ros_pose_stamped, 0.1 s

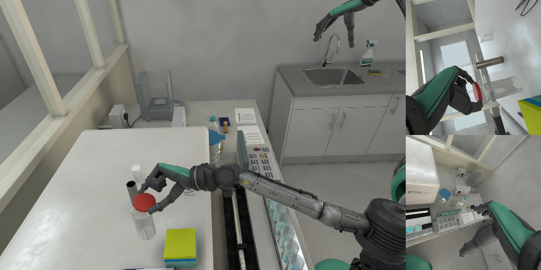R 430 25 1667, 0 0 -100, 100 0 0, 96, tips 15 -12 123, 21 106 124, 4 106 125, -13 107 122, -28 104 102. L 527 760 1428, 25 86 -44, -97 22 -11, 32, tips 15 -14 124, 15 -78 125, 6 -45 63, -10 -43 56, -22 -42 51. Camera 118 945 1930, 59 -56 -59, -71 -71 -4
right_pose: {position: {x: 0.4300, y: 0.0247, z: 1.6674}, orientation: {x: -0.707, y: -0.708, z: -0.001, w: 0.000}}
right_gripper: {position: 0.0960}
right_thumb: {thumb_x: 0.0149, thumb_y: -0.0120, thumb_z: 0.1231}
right_index: {index_x: 0.0211, index_y: 0.1056, index_z: 0.1242}
right_middle: {middle_x: 0.0039, middle_y: 0.1063, middle_z: 0.1253}
right_ring: {ring_x: -0.0126, ring_y: 0.1067, ring_z: 0.1216}
right_little: {little_x: -0.0282, little_y: 0.1044, little_z: 0.1022}
left_pose: {position: {x: 0.5267, y: 0.7599, z: 1.4279}, orientation: {x: -0.551, y: 0.646, z: 0.292, w: 0.440}}
left_gripper: {position: 0.0322}
left_thumb: {thumb_x: 0.0149, thumb_y: -0.0142, thumb_z: 0.1242}
left_index: {index_x: 0.0152, index_y: -0.0781, index_z: 0.1254}
left_middle: {middle_x: 0.0061, middle_y: -0.0448, middle_z: 0.0627}
left_ring: {ring_x: -0.0101, ring_y: -0.0433, ring_z: 0.0561}
left_little: {little_x: -0.0221, little_y: -0.0420, little_z: 0.0509}

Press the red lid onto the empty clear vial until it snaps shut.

right_pose: {position: {x: 0.4297, y: 0.0248, z: 1.6675}, orientation: {x: -0.707, y: -0.707, z: -0.002, w: 0.000}}
left_pose: {position: {x: 0.5268, y: 0.7596, z: 1.4280}, orientation: {x: -0.551, y: 0.646, z: 0.293, w: 0.440}}
left_gripper: {position: 0.0168}
left_thumb: {thumb_x: 0.0161, thumb_y: -0.0293, thumb_z: 0.1221}
left_index: {index_x: 0.0166, index_y: -0.0627, index_z: 0.1232}
left_middle: {middle_x: 0.0062, middle_y: -0.0443, middle_z: 0.0629}
left_ring: {ring_x: -0.0104, ring_y: -0.0427, ring_z: 0.0560}
left_little: {little_x: -0.0213, little_y: -0.0413, little_z: 0.0506}
